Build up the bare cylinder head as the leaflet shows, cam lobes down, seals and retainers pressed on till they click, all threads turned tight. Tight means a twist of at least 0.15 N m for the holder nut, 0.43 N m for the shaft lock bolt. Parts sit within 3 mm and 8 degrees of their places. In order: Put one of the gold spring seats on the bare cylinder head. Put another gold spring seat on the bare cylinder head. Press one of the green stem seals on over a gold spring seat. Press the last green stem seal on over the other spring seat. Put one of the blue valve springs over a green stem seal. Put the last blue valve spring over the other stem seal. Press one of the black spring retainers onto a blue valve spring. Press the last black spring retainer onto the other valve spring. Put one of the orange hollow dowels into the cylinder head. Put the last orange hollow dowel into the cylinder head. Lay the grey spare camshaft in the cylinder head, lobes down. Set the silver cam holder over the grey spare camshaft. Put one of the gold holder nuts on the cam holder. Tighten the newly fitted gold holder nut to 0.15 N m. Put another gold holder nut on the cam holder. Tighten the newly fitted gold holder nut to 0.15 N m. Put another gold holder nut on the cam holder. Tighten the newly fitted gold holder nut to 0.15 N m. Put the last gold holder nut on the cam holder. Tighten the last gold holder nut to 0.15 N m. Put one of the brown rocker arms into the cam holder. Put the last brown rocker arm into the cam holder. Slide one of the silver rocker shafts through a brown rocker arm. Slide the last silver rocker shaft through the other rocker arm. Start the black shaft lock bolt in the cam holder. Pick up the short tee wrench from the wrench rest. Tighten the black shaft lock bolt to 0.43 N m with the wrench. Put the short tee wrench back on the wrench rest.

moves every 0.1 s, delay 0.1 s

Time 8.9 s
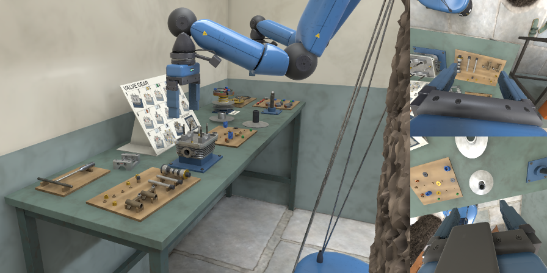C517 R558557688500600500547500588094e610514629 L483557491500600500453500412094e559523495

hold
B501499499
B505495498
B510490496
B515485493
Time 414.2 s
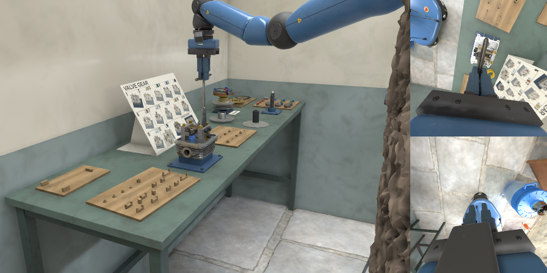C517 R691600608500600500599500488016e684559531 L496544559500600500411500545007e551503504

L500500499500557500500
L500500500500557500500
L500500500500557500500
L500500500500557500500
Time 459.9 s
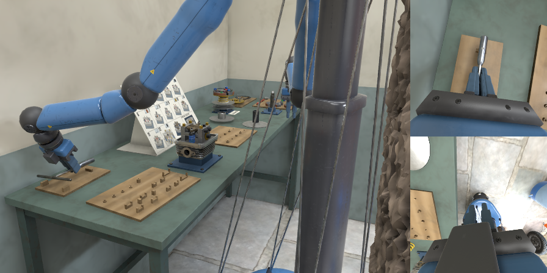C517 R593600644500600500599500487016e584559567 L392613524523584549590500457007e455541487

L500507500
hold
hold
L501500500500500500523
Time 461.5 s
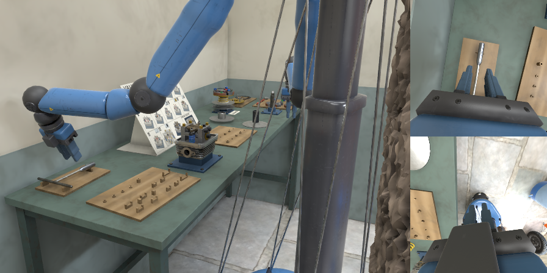C517 R593599644500600500599500487016e584559567 L391599523517592536590500456030e459544488

L497458494473500512500
L498468495479500509500
L498482497488500505500
L499494499496500502500
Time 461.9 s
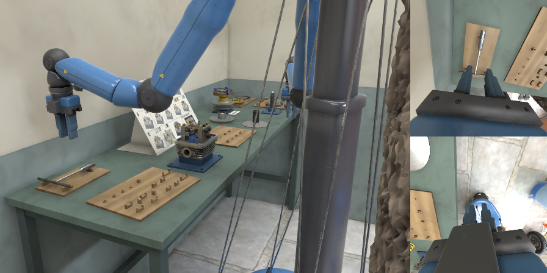C517 R593600644500600500599500487016e584559567 L390582520501600502590500456030e463545495

hold
hold
hold
L500500500
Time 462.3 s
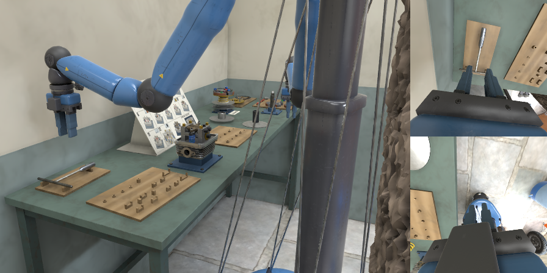C517 R593599644500600500599500487016e584559567 L390582520500600500590500456030e463545496

hold
hold
hold
hold
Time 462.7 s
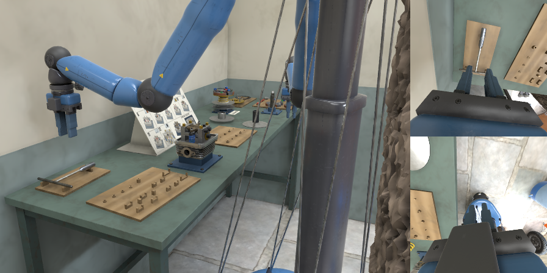C517 R593600644500600500599500487016e584559567 L390582520500600500590500456030e463545496

hold
hold
hold
hold
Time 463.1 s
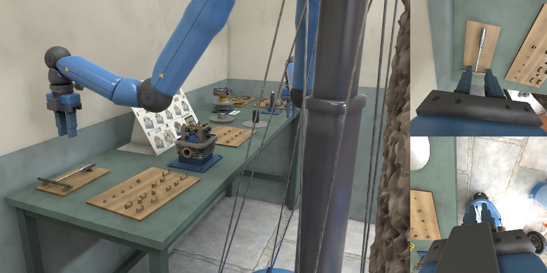C517 R593600644500600500599500487016e584559567 L390582520500600500590500456030e463545496

done
